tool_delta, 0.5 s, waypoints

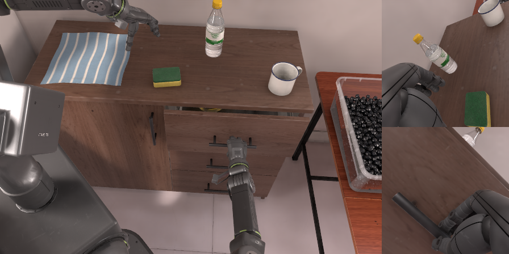R 145 952 618, 0 76 66, -1 -66 76, 0, tips 13 32 104, 18 45 106, 7 43 104, -11 44 102, -24 45 93. L -132 581 730, 0 100 0, -75 0 -66, 81, tips 13 10 103, 18 -89 104, 3 -90 105, -11 -90 102, -24 -88 86. Camera 1610, 0 81 59, 100 -1 0

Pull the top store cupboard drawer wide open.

R515347366502500500500t506539473i497473485m497490494r501494497l502495498 L500501500500500500500
